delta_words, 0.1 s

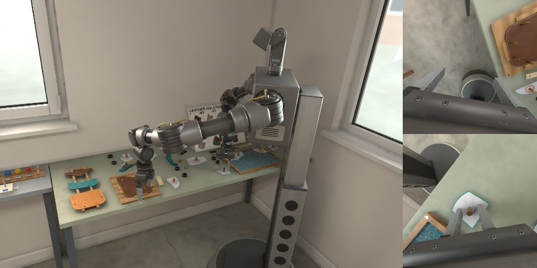R 188 947 1623, -2 99 -17, -99 0 12, 36. L -221 838 1200, 0 100 0, 17 0 99, 110. Base. Camera 970, 2 41 91, 100 -5 0

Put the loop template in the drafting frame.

R right 0 close 36 L right 0 B500500500
